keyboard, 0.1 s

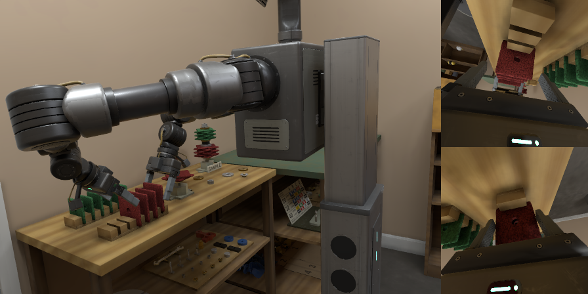R -233 351 1069, -29 87 -41, 82 0 -57, 85. L -311 319 951, 41 71 58, -82 1 57, 110. Base. Camera 418, -1 19 98, 100 6 0

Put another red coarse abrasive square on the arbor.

R> r22 q1 x1
